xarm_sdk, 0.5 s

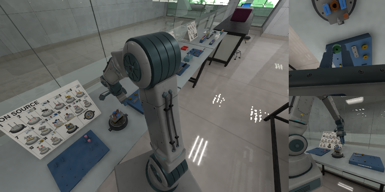R 475 74 171, 7 -22 -97, 96 28 1, 18. Base. Camera -1 120 698, 65 -26 -71, -37 -93 0
arm.set_servo_cartesian([474.9, 73.8, 171.3, 179.4, 13.3, 106.3])
arm.set_gripper_position(140)
base.move(0.0, 0.0, 0.0)

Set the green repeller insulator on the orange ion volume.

arm.set_servo_cartesian([454.0, 149.6, 149.0, 179.6, 17.1, 119.7])
arm.set_gripper_position(78)
base.move(0.1, 0.0, 0.0)
